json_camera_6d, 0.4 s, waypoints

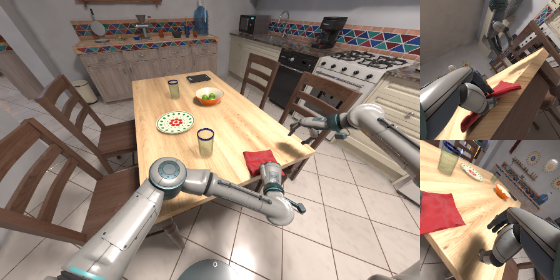R 402 -11 645, -11 63 77, -65 -63 43, 50, tips 15 15 122, 21 80 123, 4 80 123, -13 80 120, -28 82 106. L 260 133 616, 14 12 98, -16 98 -10, 0, tips 16 -40 123, 21 -56 121, 4 -53 123, -13 -48 120, -27 -53 107. Camera 539, 0 -73 -69
{"right": {"position": [0.402, -0.011, 0.645], "rotation": [-0.753, 0.451, -0.480, -0.649, -0.628, 0.429], "gripper": 0.050, "thumb": [0.015, 0.015, 0.122], "index": [0.021, 0.080, 0.123], "middle": [0.004, 0.080, 0.123], "ring": [-0.013, 0.080, 0.120], "little": [-0.028, 0.082, 0.106]}, "left": {"position": [0.260, 0.133, 0.616], "rotation": [0.978, 0.144, -0.154, -0.159, 0.983, -0.095], "gripper": 0.000, "thumb": [0.016, -0.040, 0.123], "index": [0.021, -0.056, 0.121], "middle": [0.004, -0.053, 0.123], "ring": [-0.013, -0.048, 0.120], "little": [-0.027, -0.053, 0.107]}}

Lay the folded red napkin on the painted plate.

{"right": {"position": [0.402, -0.010, 0.645], "rotation": [-0.755, 0.452, -0.475, -0.647, -0.630, 0.430], "gripper": 0.049, "thumb": [0.015, 0.015, 0.122], "index": [0.020, 0.080, 0.122], "middle": [0.004, 0.080, 0.123], "ring": [-0.013, 0.081, 0.120], "little": [-0.028, 0.082, 0.106]}, "left": {"position": [0.258, 0.103, 0.613], "rotation": [0.978, 0.139, -0.155, -0.167, 0.968, -0.184], "gripper": 0.000, "thumb": [0.015, -0.041, 0.122], "index": [0.021, -0.053, 0.120], "middle": [0.004, -0.047, 0.123], "ring": [-0.013, -0.048, 0.119], "little": [-0.027, -0.050, 0.106]}}
